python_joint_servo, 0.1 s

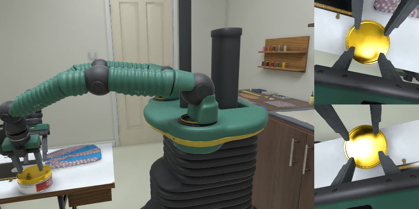R joints 10 75 34 47 -15 62 -82, 658 -73 98, 0 34 -94, 100 0 0, 60. L joints -3 76 23 41 -2 61 -81, 658 -2 97, 0 -34 -94, -100 0 0, 60. Torso joints 653. Base. Camera 361 905 520, -22 -95 -23, -97 23 -3
right.servo_j([0.168, 1.306, 0.599, 0.821, -0.259, 1.075, -1.435])
right.gripper.move(0.060)
left.servo_j([-0.046, 1.319, 0.394, 0.716, -0.037, 1.071, -1.416])
left.gripper.move(0.060)
torso.move(0.653)
base.move(0.000, 0.000, 0.000)

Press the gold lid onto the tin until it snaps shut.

right.servo_j([0.163, 1.327, 0.596, 0.803, -0.261, 1.072, -1.441])
left.servo_j([-0.050, 1.341, 0.393, 0.695, -0.038, 1.071, -1.421])
